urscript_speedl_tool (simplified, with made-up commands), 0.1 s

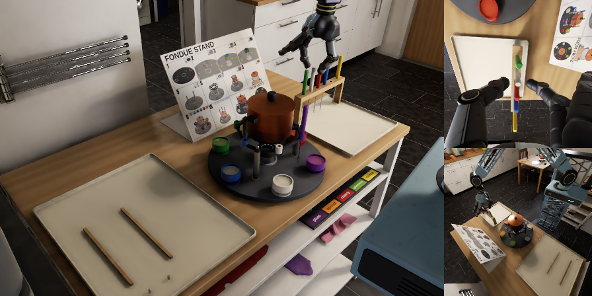R 315 514 1231, -4 100 4, -67 -5 74, 34, tips 0 -29 176, 30 123 159, 0 27 178, -30 122 159. Camera 727, 0 57 82, 100 0 0

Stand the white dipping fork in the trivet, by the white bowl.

speedl(in_tool([0.004, 0.000, 0.035, 0.00, 0.00, 0.00]), a=5)
rq_move(199)
set_thumb([0.000, 0.000, 0.000])
set_index([0.000, 0.000, 0.000])
set_middle([0.000, 0.000, 0.000])
set_ring([0.000, 0.000, 0.000])
